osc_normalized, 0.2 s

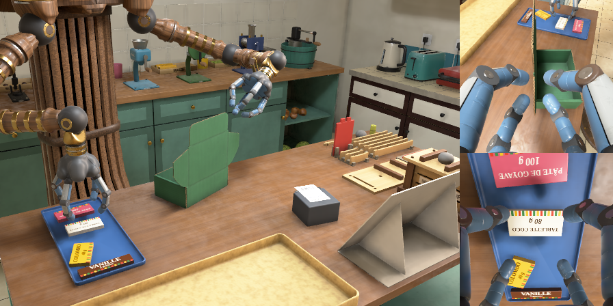R 600 -425 88, 0 0 -100, 89 45 0, 106, tips 0 -63 179, 63 0 179, 0 63 179, -63 0 179. L 714 184 298, 7 -86 -50, -68 -41 61, 37, tips 0 28 179, 28 0 179, 0 -28 179, -27 0 179. Base. Camera 1764 -1063 807, -61 69 -39, 75 67 2

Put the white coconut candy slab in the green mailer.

[0.002, -0.009, -0.206, 0.000, 0.000, 0.000, -0.09, 0.000, 0.000, 0.000, 0.000, 0.000, 0.000, 0.000, 0.000, 0.000, 0.000, 0.000, 0.000, 0.000, 0.000, 0.000, 0.000, 0.000, 0.000, 0.62, 0.000, 0.000, 0.000, 0.000, 0.000, 0.000, 0.000, 0.000, 0.000, 0.000, 0.000, 0.000, 0.000, 0.000, 0.000]
